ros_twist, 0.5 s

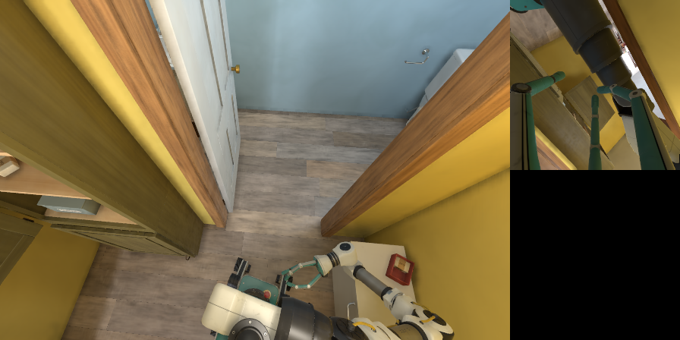R 174 -108 750, -66 75 -7, -38 -24 89, 51, tips 0 -73 200, 10 5 199, -9 6 200. Base. Camera 96 2 1817, 45 17 -88, 33 -94 -1

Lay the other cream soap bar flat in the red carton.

twist: {linear: {x: -0.001, y: 0.005, z: 0.001}, angular: {x: 0.00, y: 0.00, z: 0.00}}
gripper: {position: 0.050}
thumb: {thumb_x: 0.000, thumb_y: 0.000, thumb_z: 0.000}
index: {index_x: 0.000, index_y: 0.000, index_z: 0.000}
middle: {middle_x: 0.000, middle_y: 0.000, middle_z: 0.000}
cmd_vel: {linear: {x: -0.078, y: 0.190}, angular: {z: 0.242}}
